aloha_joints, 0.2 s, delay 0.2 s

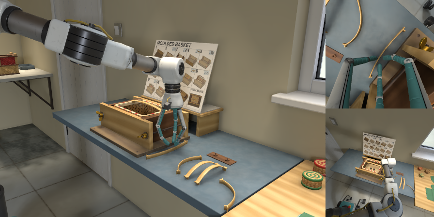R joints 55 63 -71 80 76 -75 -71, 554 -536 38, 1 -1 -100, 4 100 -1, 22, tips 0 -17 200, 15 9 199, -15 9 200. Torso joints 450. Base. Camera -231 -1215 483, 70 65 -28, 68 -73 0
[0.965, 1.092, -1.239, 1.390, 1.325, -1.305, -1.247, 0.12, 0.000, -0.017, 0.200, 0.015, 0.009, 0.199, -0.015, 0.009, 0.200, 0.450, 0.000, 0.000, 0.000]

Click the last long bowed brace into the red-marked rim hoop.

[0.943, 1.053, -1.243, 1.323, 1.327, -1.277, -1.277, 0.13, 0.000, -0.016, 0.200, 0.015, 0.008, 0.200, -0.015, 0.009, 0.200, 0.450, 0.000, 0.000, 0.000]
